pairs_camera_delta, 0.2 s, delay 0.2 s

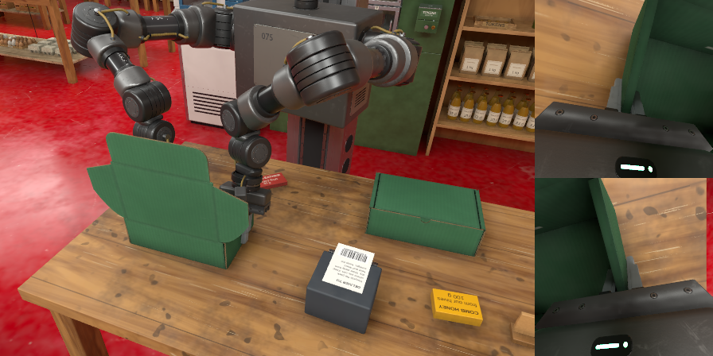R -289 93 1011, -12 95 28, -94 -20 28, 12. L -62 136 946, -11 95 28, -94 -19 28, 9. Base. Camera 665, 1 -83 -56

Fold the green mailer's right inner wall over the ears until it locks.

R: position x=-2 y=+14 z=+11 rotation rx=-1.4 ry=+0.0 rz=+0.4 grip=+13 | L: position x=-2 y=+1 z=-1 rotation rx=-0.9 ry=+0.1 rz=+0.6 grip=-3 | base forward=+0 left=+0 turn_left=+0.0
